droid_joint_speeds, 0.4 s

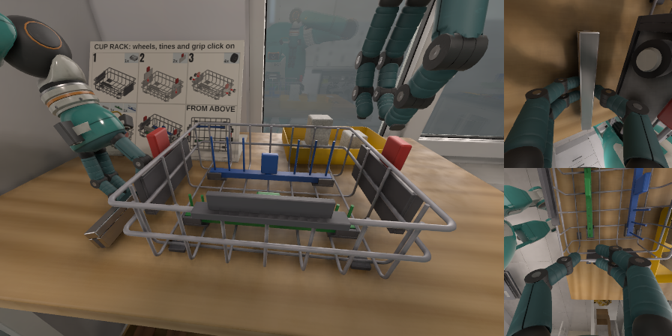R joints 74 70 -45 130 101 -100 99, 333 -202 189, -4 3 -100, 92 -38 -5, 21, tips 0 -20 145, 12 19 146, -12 19 147. L joints 87 42 -86 67 -60 73 -79, 501 96 28, -29 -33 -90, -34 -84 42, 14, tips 0 14 143, 12 -18 146, -12 -17 146. Torso joints 474. Base. Head -16 31. Camera 194 -25 229, 82 -24 -51, -28 -96 0

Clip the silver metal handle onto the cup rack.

[-0.14, 0.75, 0.43, 0.05, 0.52, -0.03, -0.50, 0.83, 0.000, 0.000, 0.000, 0.000, 0.000, 0.000, 0.000, 0.000, 0.000, 0.29, 0.17, 0.04, 0.19, 0.15, 0.20, 0.15, 1.00, 0.000, 0.000, 0.000, 0.000, 0.000, 0.000, 0.000, 0.000, 0.000, 0.001, 0.000, 0.000, 0.000, 0.00, 0.00]
